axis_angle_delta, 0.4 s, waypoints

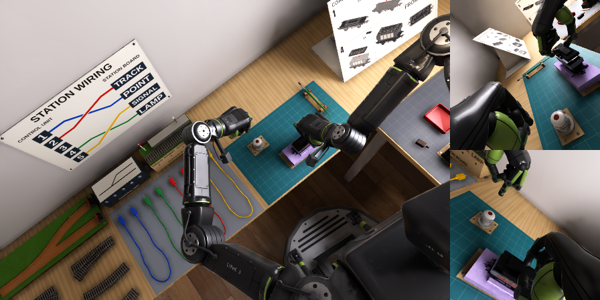R 415 -47 846, 5 1 -100, 99 11 6, 6, tips 18 32 107, 19 60 108, 6 44 65, -10 42 58, -22 42 52. L 546 96 855, 3 -23 -97, -9 97 -23, 0, tips 21 -44 80, 18 -46 124, 6 -43 74, -10 -40 66, -22 -39 60. Base. Camera 151 237 1825, 36 -4 -93, -51 -84 -16

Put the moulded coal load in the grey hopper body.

right position: 0.1 -0.3 -1.0; rotation: -0.25 0.95 -0.19 0.1; gripper: 0.0; thumb: 0.0 0.3 -0.2; index: 0.0 -0.4 -0.3; middle: 0.0 0.0 0.0; ring: 0.0 0.0 0.0; little: 0.1 -0.1 0.1
left position: -0.1 0.1 0.0; rotation: 0.24 -0.95 -0.19 0.4; thumb: 0.0 0.0 0.0; index: 0.0 -0.1 0.1; middle: 0.0 0.0 0.0; ring: 0.0 0.0 0.0; little: 0.0 0.0 0.0
base: 0.0 0.0 0.0
